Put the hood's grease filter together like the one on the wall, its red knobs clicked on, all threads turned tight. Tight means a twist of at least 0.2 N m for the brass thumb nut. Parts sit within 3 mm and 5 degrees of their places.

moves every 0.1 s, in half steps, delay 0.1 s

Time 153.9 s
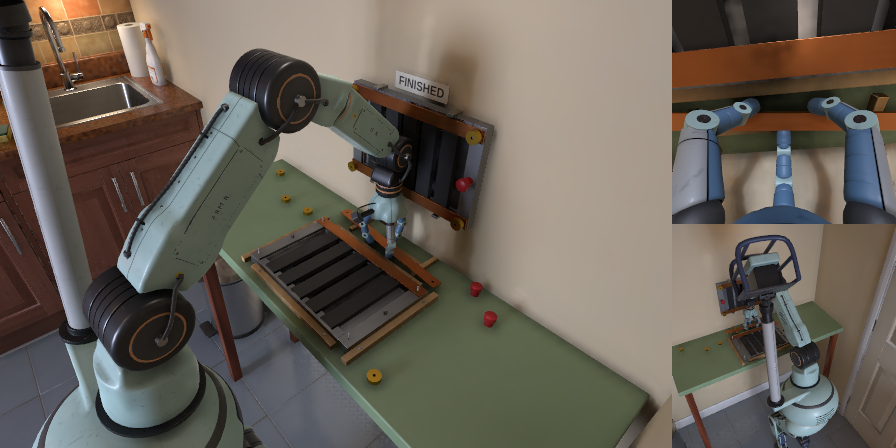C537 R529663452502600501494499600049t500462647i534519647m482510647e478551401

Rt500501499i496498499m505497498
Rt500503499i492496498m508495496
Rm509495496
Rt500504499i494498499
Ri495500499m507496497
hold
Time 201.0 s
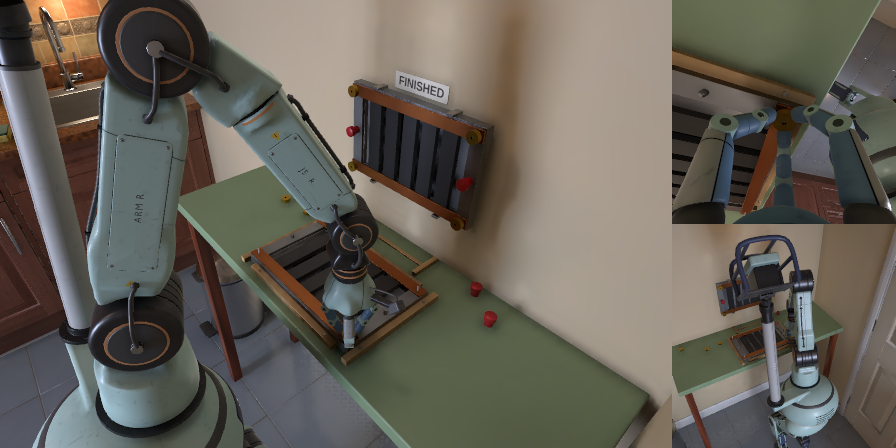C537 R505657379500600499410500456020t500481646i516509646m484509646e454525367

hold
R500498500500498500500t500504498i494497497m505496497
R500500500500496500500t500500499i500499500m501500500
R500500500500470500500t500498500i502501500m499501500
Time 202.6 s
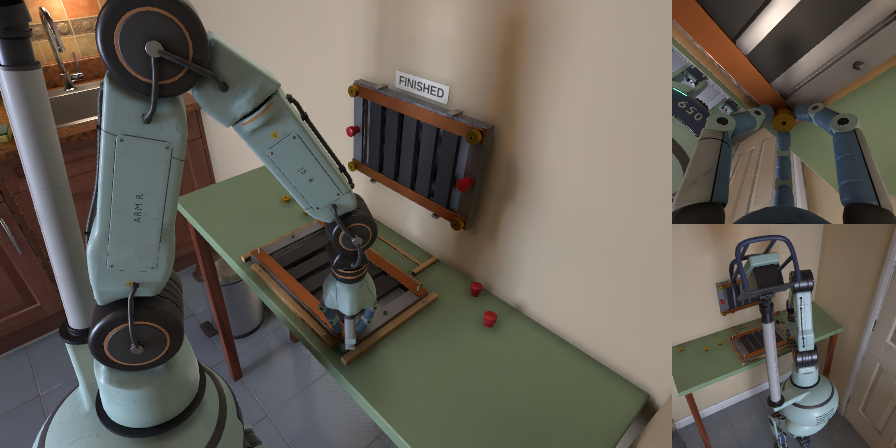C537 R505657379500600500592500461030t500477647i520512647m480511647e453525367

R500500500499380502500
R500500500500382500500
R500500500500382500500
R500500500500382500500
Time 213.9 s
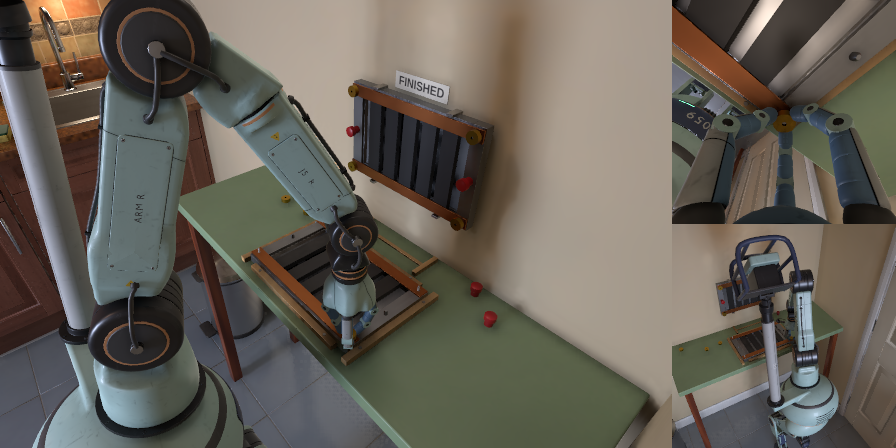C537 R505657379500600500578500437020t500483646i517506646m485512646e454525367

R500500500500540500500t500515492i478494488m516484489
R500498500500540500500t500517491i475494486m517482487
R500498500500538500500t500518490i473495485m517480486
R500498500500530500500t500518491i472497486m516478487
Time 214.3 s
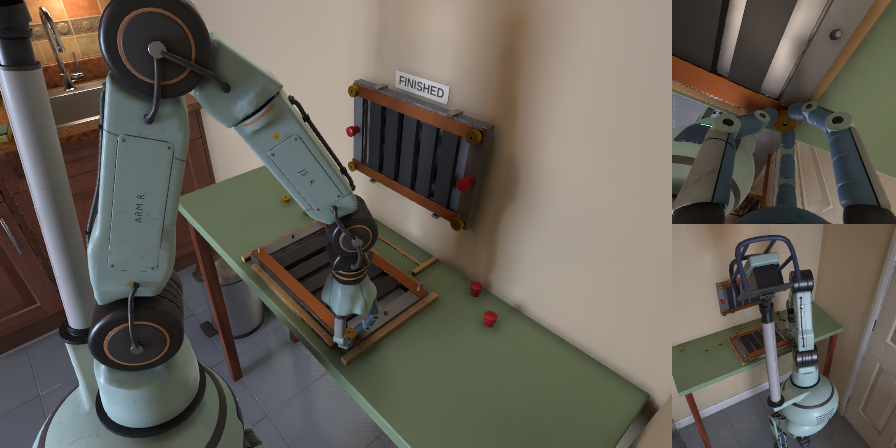C537 R504657379500600500556500417020t500484646i518504645m488514645e454525367

R500498500500520500500
R500498500500514500500i471498485m515477486
R500498500500514500500
R500500500500500500500t501517491i471500485m514475486
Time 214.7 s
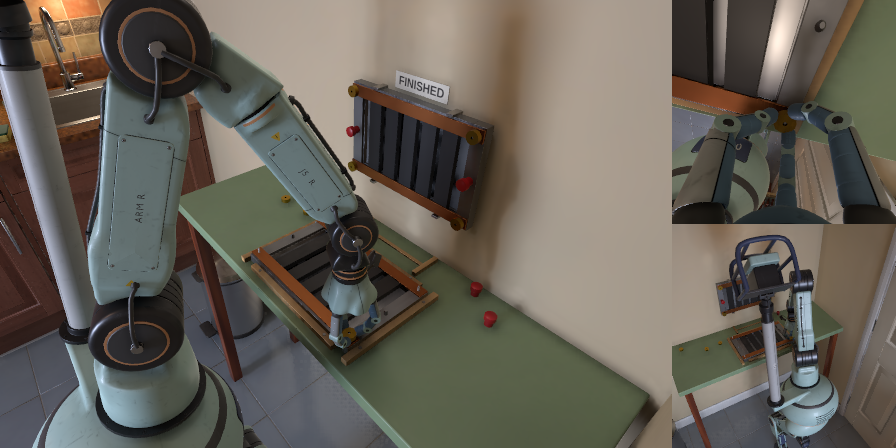C537 R505657379500600500543500410019t500484646i518504645m487514645e454525367

hold
Rt501517491i471500486m514474486
Rt501517491i471501485
Rt501517491i470501485m514473485
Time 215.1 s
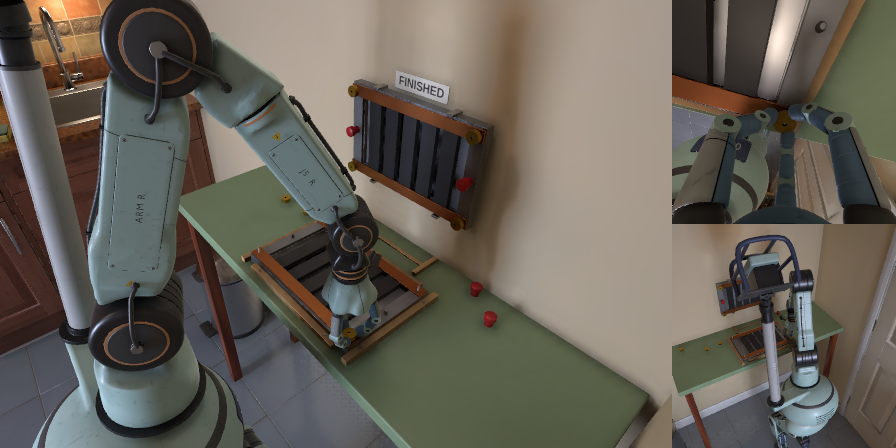C537 R505657379500600500546500411019t500484646i517504645m487513646e454525367

Rt501516492i473498486m516477486
Rt500507497i489497496m508491496
Rt500499500i501500500m500501500
Rt500497500i502501500m498501500
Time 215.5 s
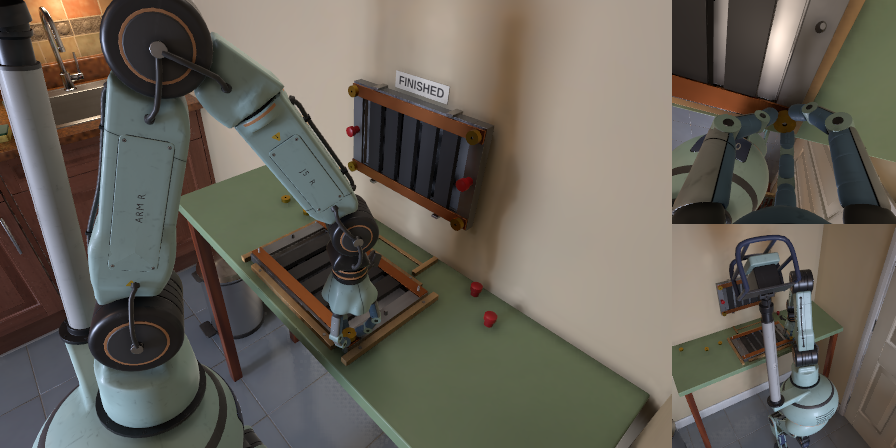C537 R505657379500600500546500411020t500483646i518504646m486514646e454525367

Rt500496500i503503500m496501500
Rt500492500i504506500m492501500
Ri505507500m491500500
Ri502506500m495499500
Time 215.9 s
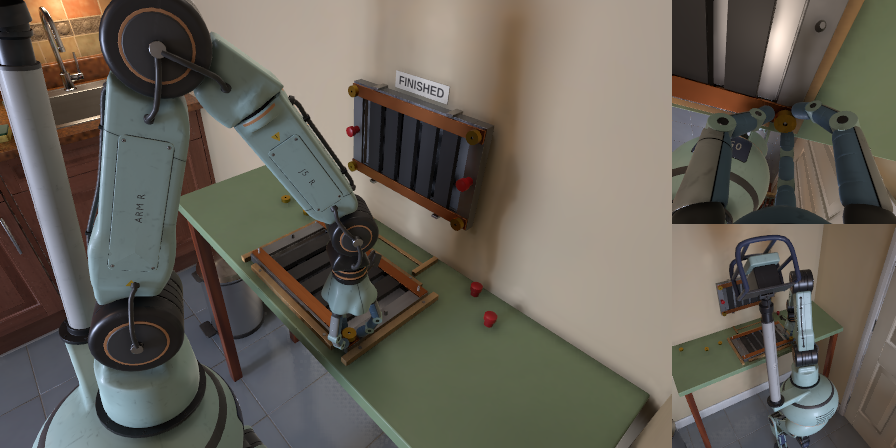C537 R504657379500600500545500411031t500477646i522508646m481515646e454525367

hold
Ri499502501m500499501
hold
R498484503500496500500m500499500
R497464508500492500500m500499500
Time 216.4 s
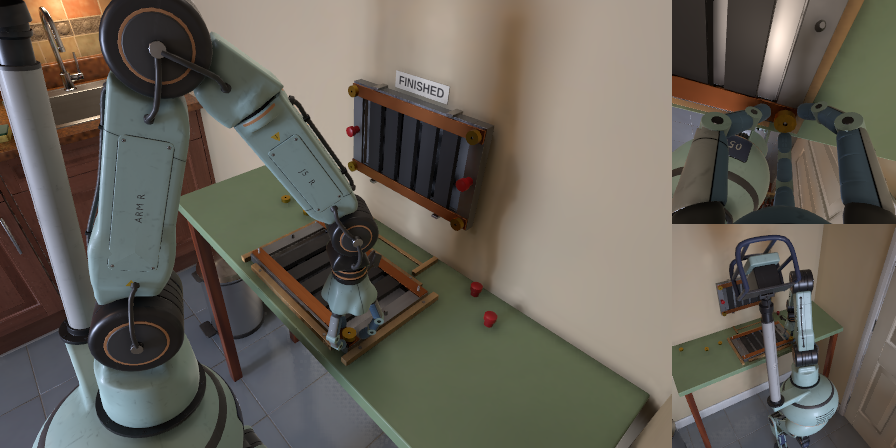C537 R504657379499600500545500411037t500474646i523513647m477514647e453525366

R489466531500470500500
R481484562500444500500
R476496580500428500500
R475498582502424501500
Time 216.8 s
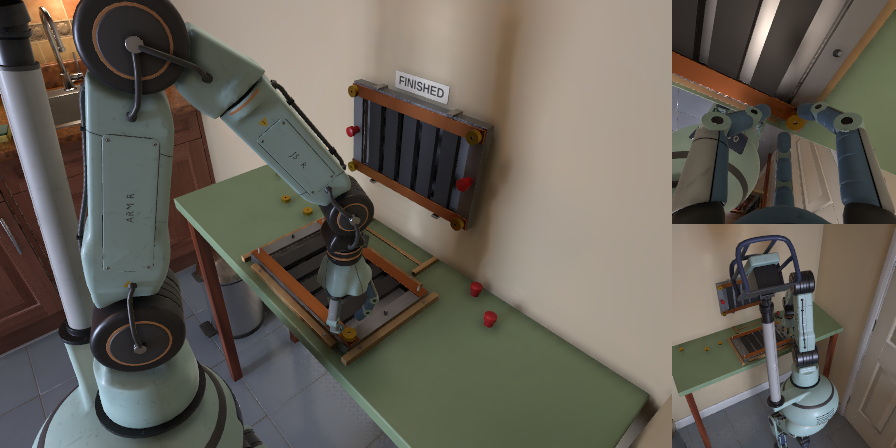C537 R501652389500600499570500428036t500474646i523513647m477513647e448524367

R473500581502422501500
R472502582502420501500
R472502582502422501500
R472500582502424501500
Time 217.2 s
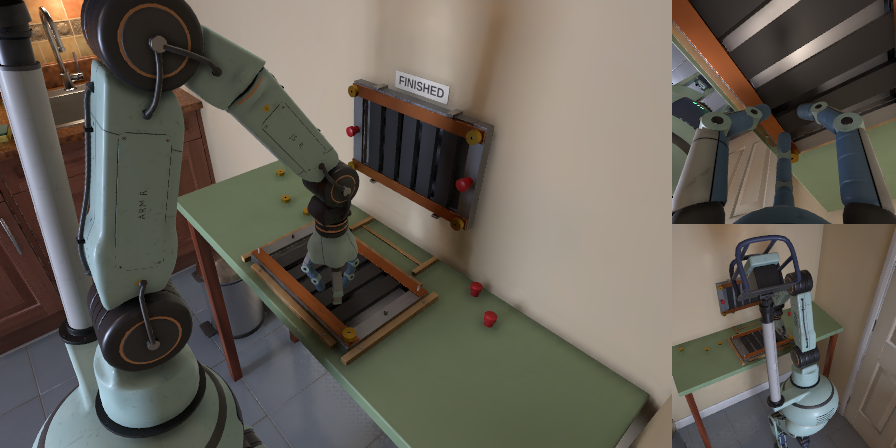C537 R496651407500600499598500480036t500474646i523513647m477513647e450525371

R474500583502424501500
R474500583502422501500
R473500581502424501500
R472500582502422501500
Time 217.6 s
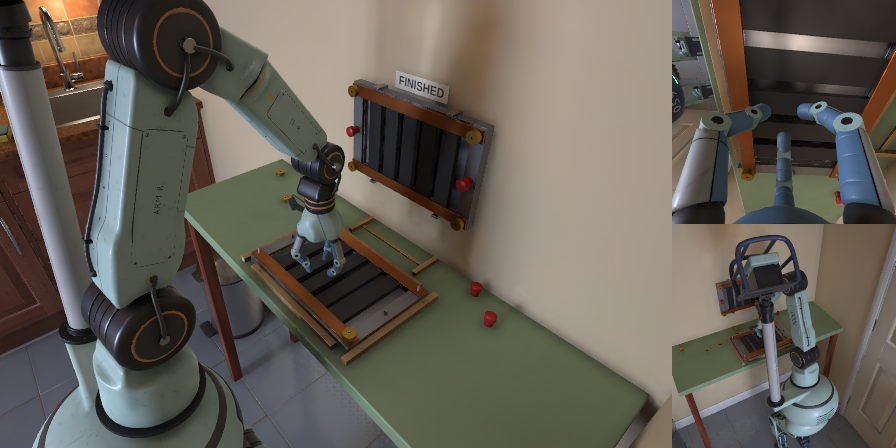C537 R491651422500600499595500530036t500474646i523513647m477513647e452527376

R471502584502422501500
R474502583502422501500
R475500582502424501500
R473500581502422501500
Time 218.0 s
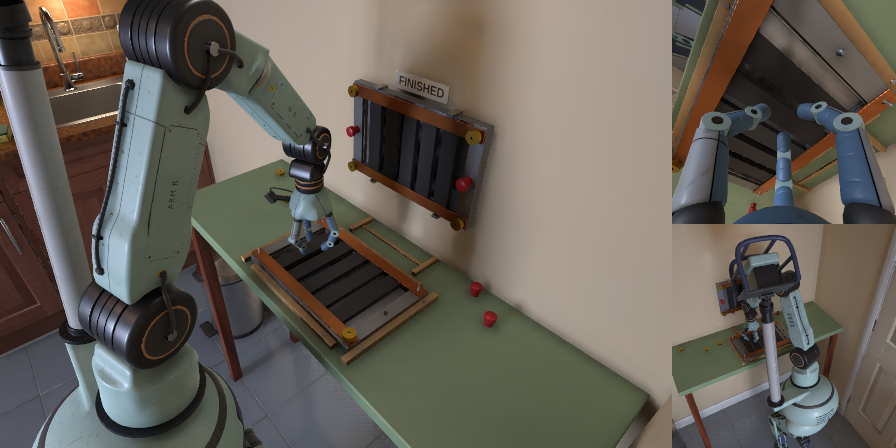C537 R484651443500600499556501583036t500474646i523513647m477513647e454531388

R473500581503424499500
R474500583503422499500
R474500583500422500500
R473500581500422500500
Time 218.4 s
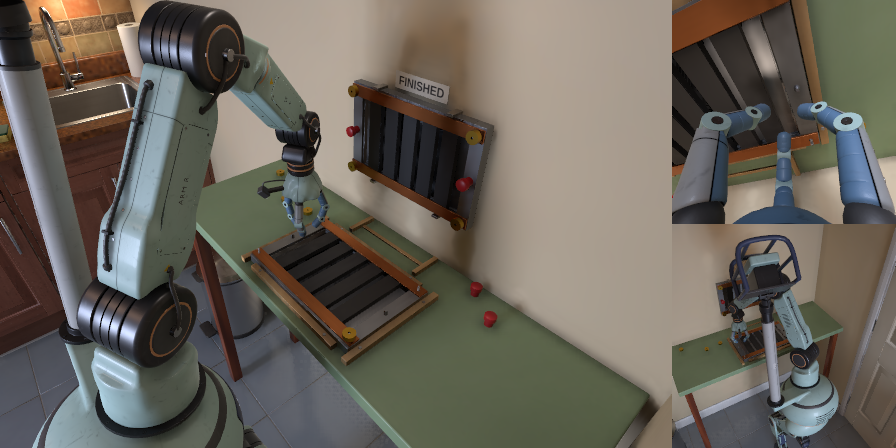C537 R478651461500600500501500600036t500474646i523513647m477513647e454536398

R472500582502422501500
R473500581502424501500
R474502583502422501500
R475502582501424498500
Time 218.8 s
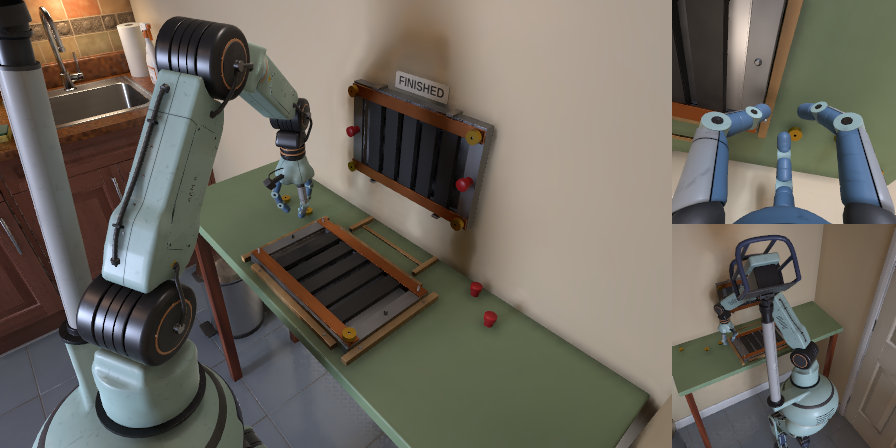C537 R473651479500600499445500584036t500474646i523513647m477513647e453544410

R474500583501422498500
R473500581502424501500
R474500576502426501500
R478502567502436501500
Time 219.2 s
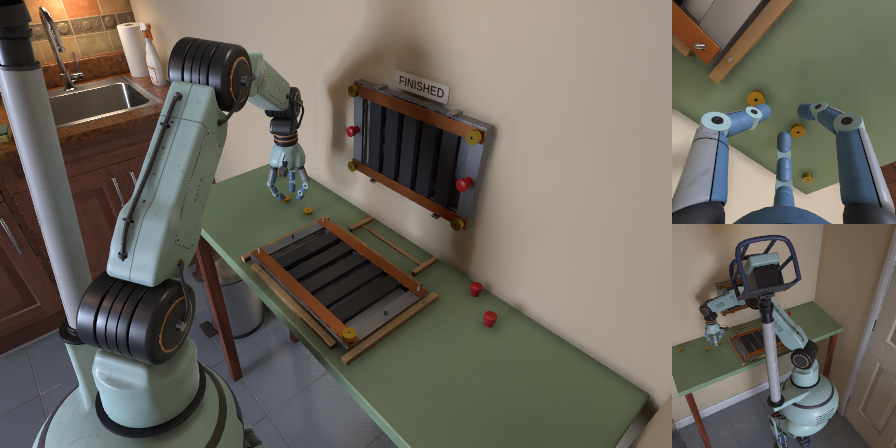C537 R467651495500600499411500546036t500474646i523513647m477513647e451551419

R482500553502450501500
R490500534501468498500
R495500518501482498500
hold
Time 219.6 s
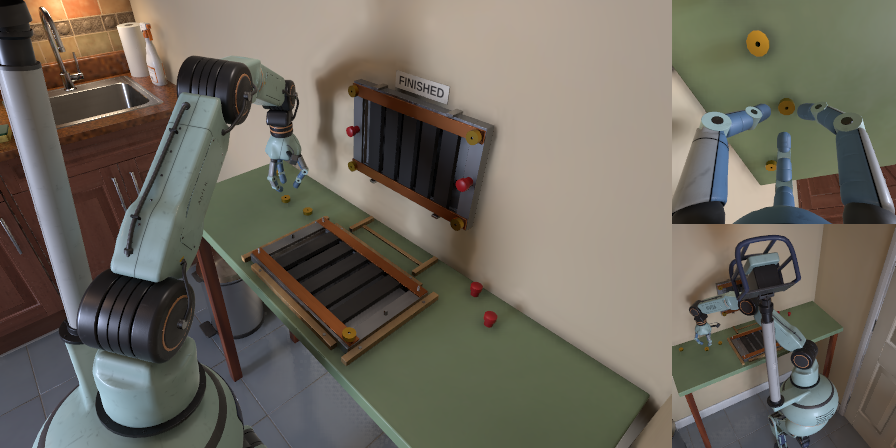C537 R464651506500600499400500509036t500474646i523513647m477513647e449559426

hold
hold
hold
R497514501
R494528498
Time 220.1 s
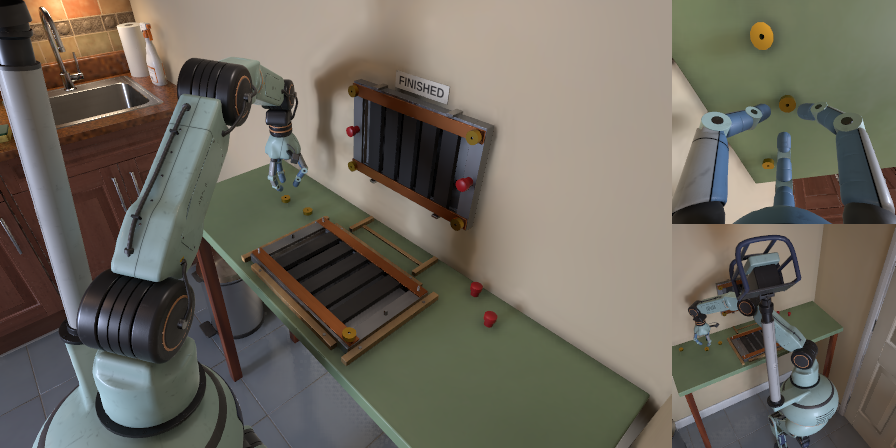C537 R464652507500600500400500507036t500474646i523513647m477513647e449560427

R494534498502500501500
R497532498
R500530500
R500530500
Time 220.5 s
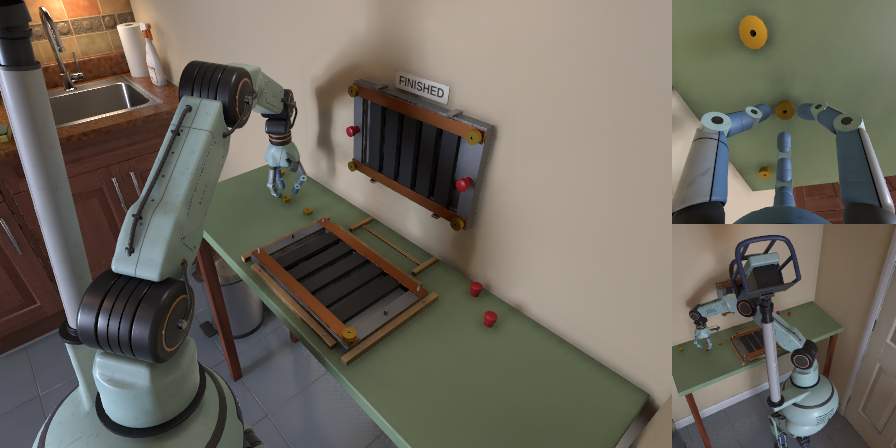C537 R462659507500600500400500507036t500474646i523513647m477513647e449562428

R500524500
R500518500
R500510500
hold
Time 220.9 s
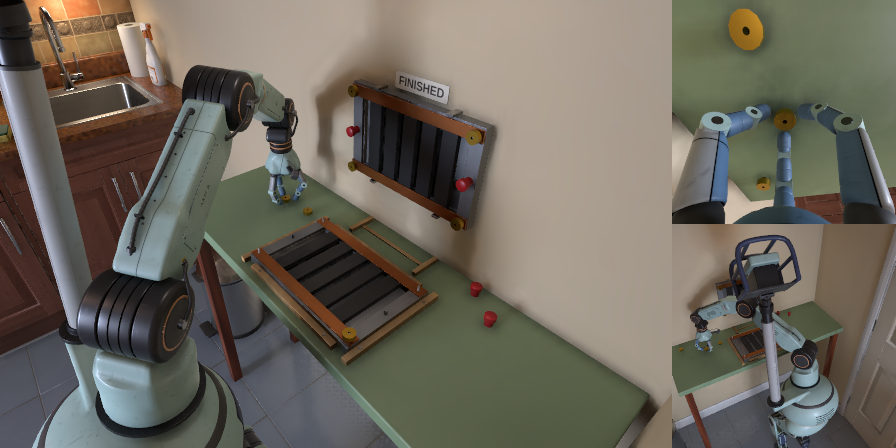C537 R462663507500600500400500507036t500474646i523513647m477513647e449564429

hold
Rt500504500i495497500m505497500
hold
Rt500504500i495497500
Rt500504501i495497500m505497500
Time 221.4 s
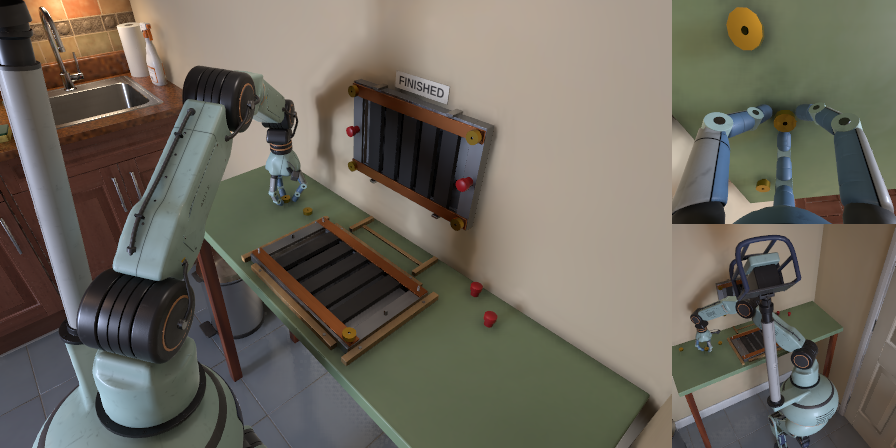C537 R463664507500600501400500507030t500477646i520511647m480511647e450564429

Rt500504501i495497500m505497500
Rt500505500i499500500m502499500
Rt500502499i498499499m502499499
Rt500505497i492496496m507496496
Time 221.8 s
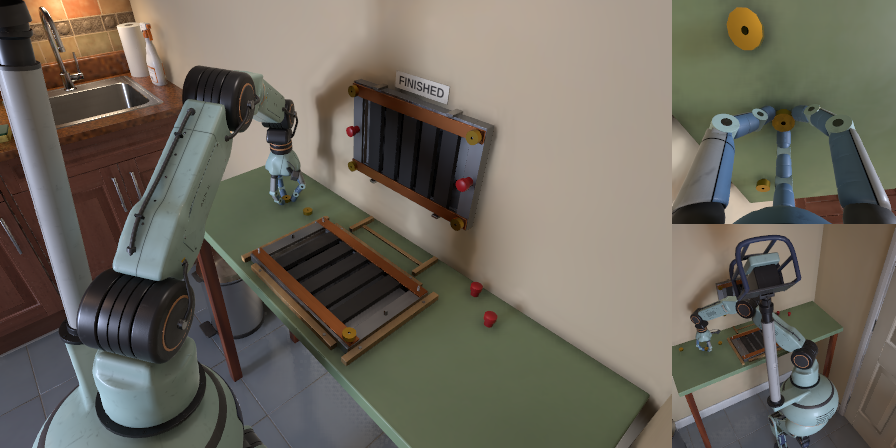C537 R463664507500600501400500507023t500480647i517509648m483509648e449564429

Rt500508496i486492493m513493493
Rt500511495i484491492m516491492
R500496500
R500478500
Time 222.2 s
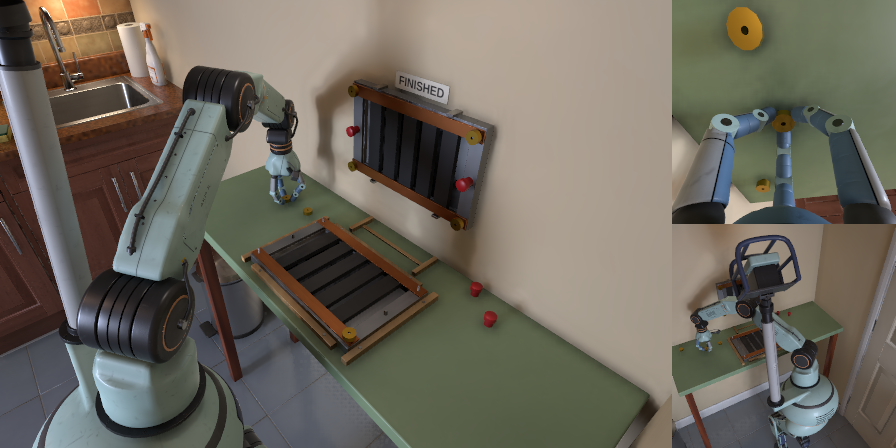C537 R462664507500600501400500507020t500482646i516508647m484509647e449564429

R502456497500496500500
R515438481500486500500
R531434460500472500500
R551458437500454500500
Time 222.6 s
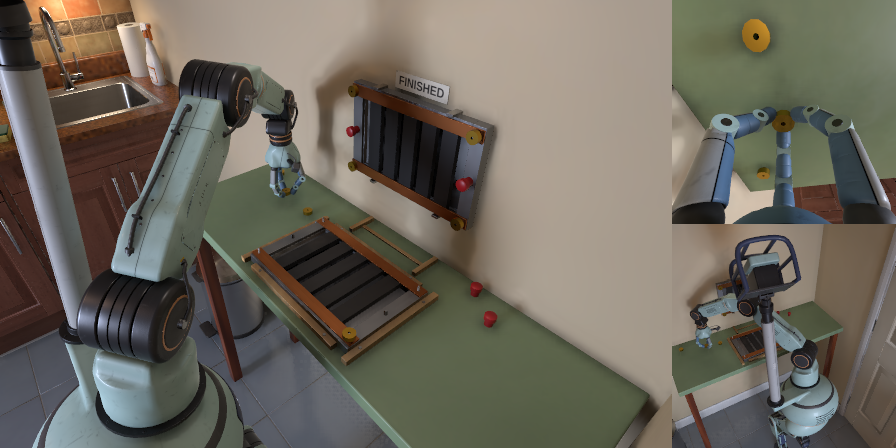C537 R464655505500600501400500502020t500482646i516508647m484509647e450559426

R564486420498442499500
R568500415498438499500
R566500414500438500500
R560500422500442500500
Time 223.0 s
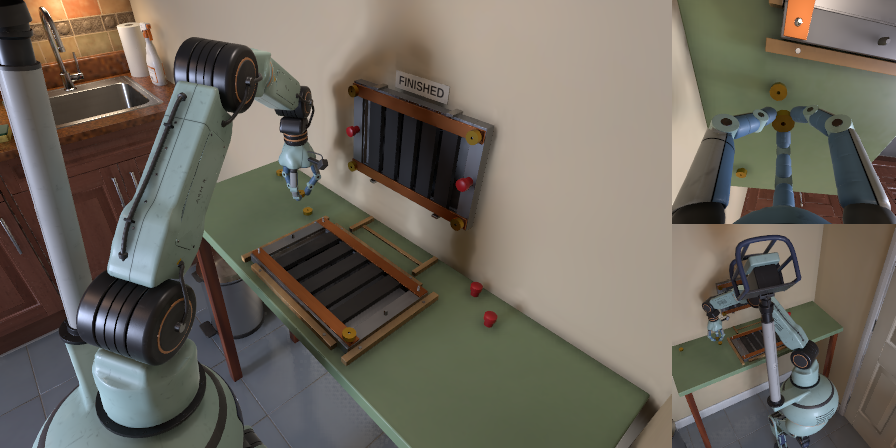C537 R476650490500600501407500463020t500482646i516508647m484509647e455549415

R553502434498450499500
R533510457498468499500
R517516478498482499500i485494493
R508510491
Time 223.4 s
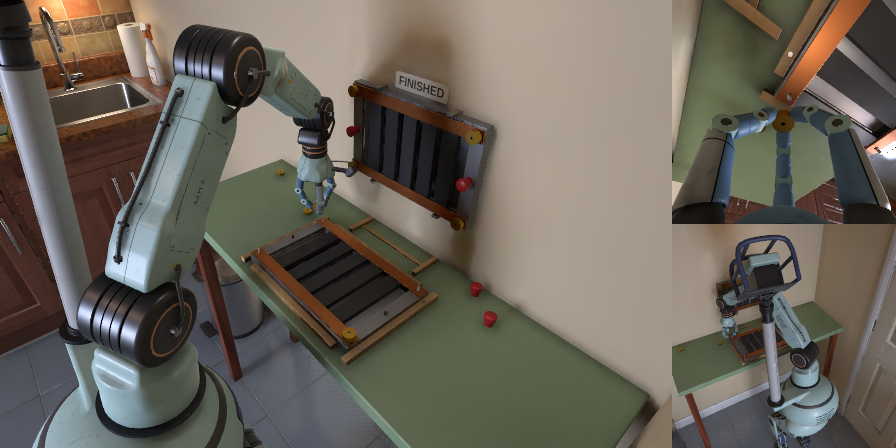C537 R487652475500600501427500432020t500482646i516508647m484509647e459544407

hold
R500500500
hold
hold
R508502496
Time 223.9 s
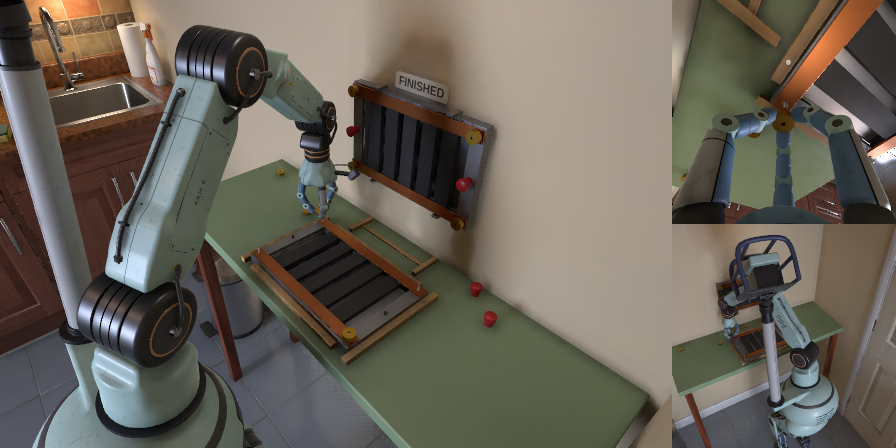C537 R488653474500600500428500430020t500482646i515509647m483509647e459544407

R515506491
R514512493m516493492
R505516496
R500516500
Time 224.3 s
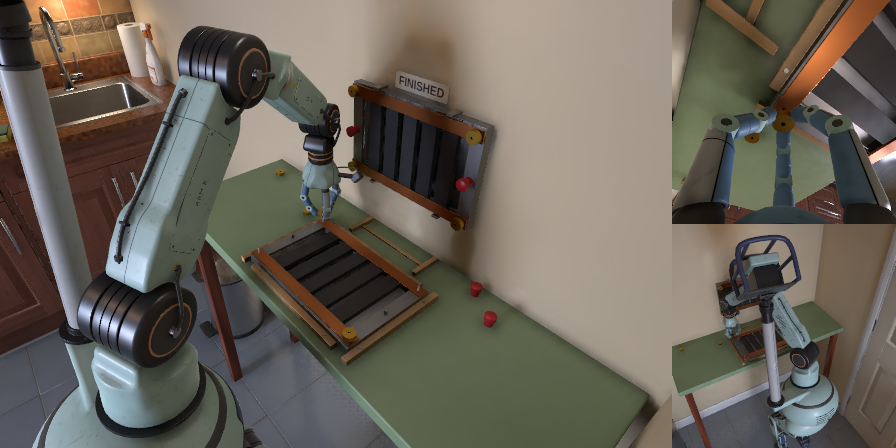C537 R490654473500600500428500431020t500482646i515509647m483509647e460544407

R500512500
R500508500
R500502500
hold
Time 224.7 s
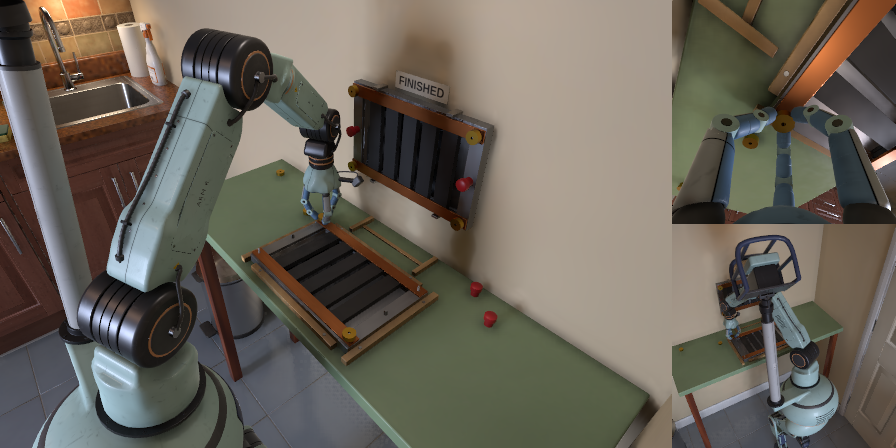C537 R490656473500600500428500431020t500482646i515509647m484509647e461545407

hold
R500502500500548500500t500512495i483492491m518491490
R500502500500596500500i483491491m519491490
R500502500500612500500
R500502500500616500500i482492490
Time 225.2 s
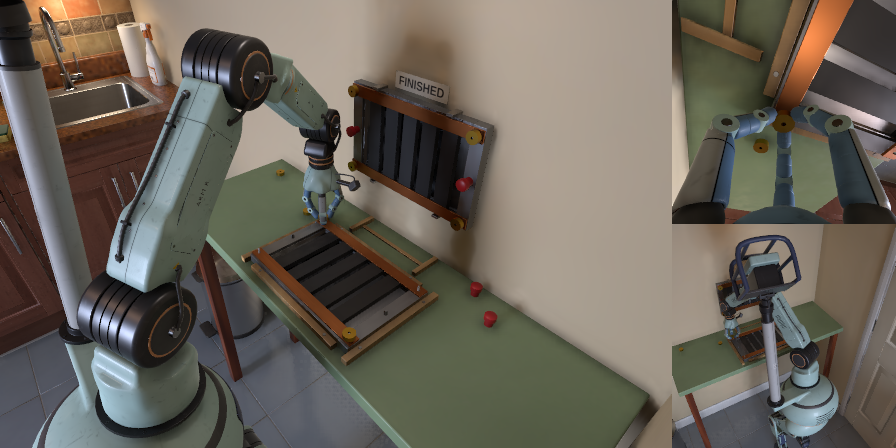C537 R490656473500600500405500469020t500482646i516508647m484510647e461545407

R500502500500616500500
R500502500500614500500
R500502500500616500500
R502502501500616500500
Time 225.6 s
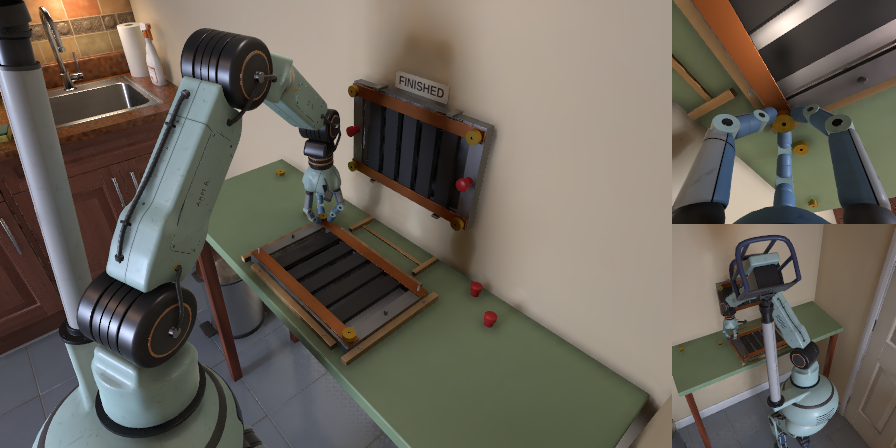C537 R490657473500600500409500542020t500482646i516508647m484510647e461545407

R502502501499618502500
R502502501499616502500
R503502499500614500500i481493491m517489490
R501502498500614500500
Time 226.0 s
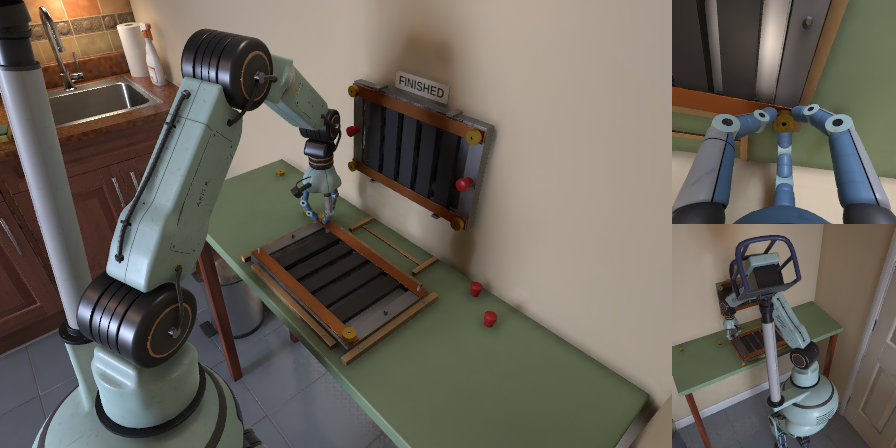C537 R490657473500600500474500597020t500483646i516508647m485510647e461545408

R501502498500616500500
R503502499500618500500
R503502499500616500500
R503502499500614500500
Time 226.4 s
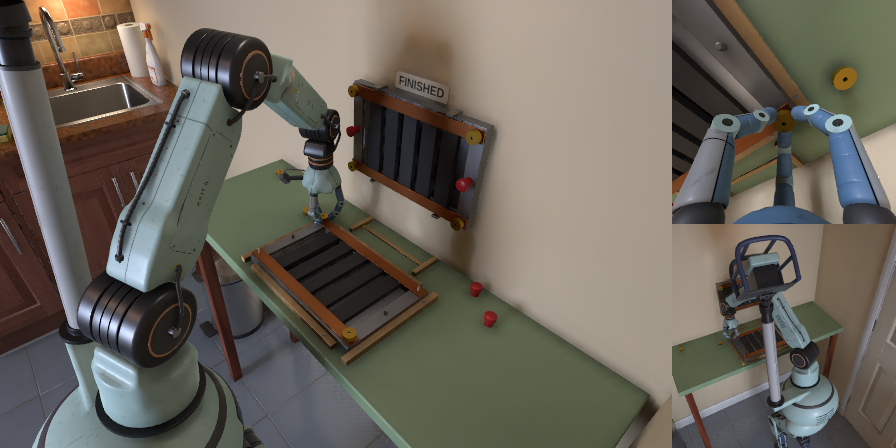C537 R490657473500600500557500582020t500482646i516509647m485510646e461545407

R501502498499614502500i480494490
R501500498499618502500
R501502498500618500500
R501502498500614500500
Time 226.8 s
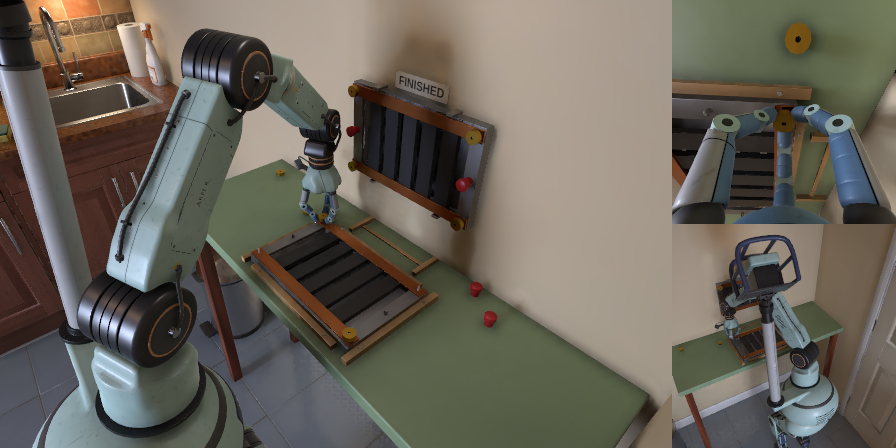C537 R490657473500600500600500509020t500482646i516509647m485509646e461545407

R501500498500616500500
R501500498500616500500
R501500498500616500500
R501500498499608502500
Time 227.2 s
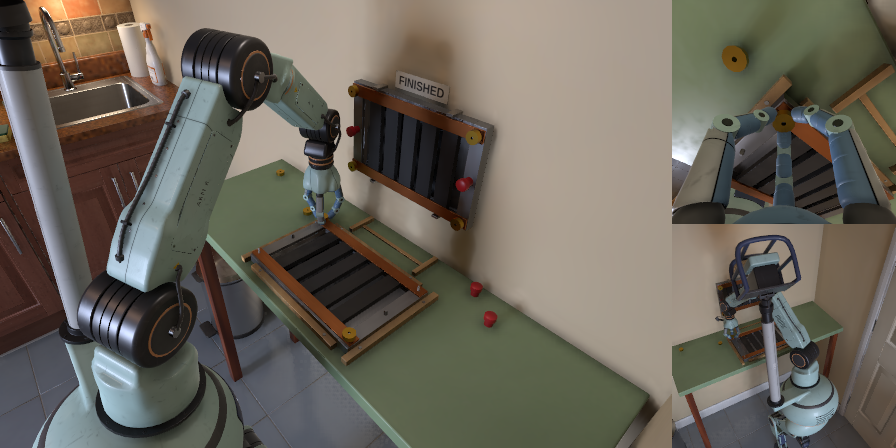C537 R490657473500600501564500423020t500482647i516509647m484509646e461545407

R501502498499566502500
R501502498500526500500
R501500498501494503500t500512494i483489490
hold
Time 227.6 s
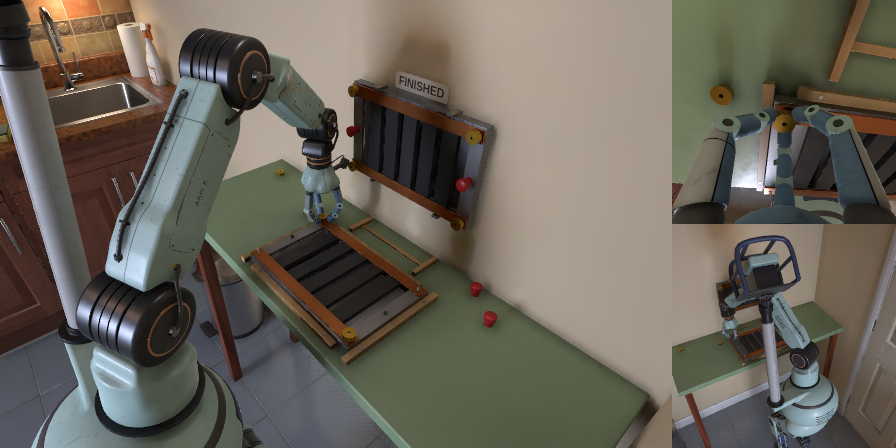C537 R490657473502600500530499405020t500483646i516510647m484510646e460545408

hold
Ri484492492m518492491
hold
Rt500509496i488494494m513494494
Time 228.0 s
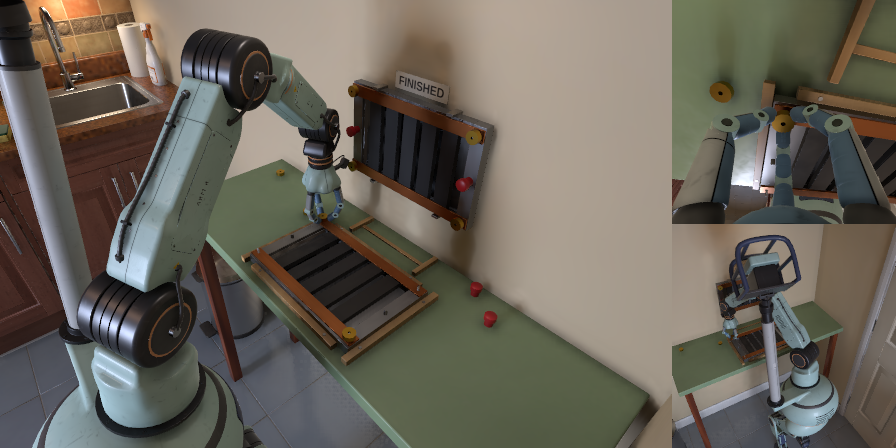C537 R490657473500600500534500406020t500482646i515508646m484508647e460545408

R502500501502498501500t500503499i496498498m504498498
R503500499502486501500t500499500i501500500m499500500
R503500499502444501500t500496500i503501500m497501500
R502500501500404500500t500496500i504501500m498502500
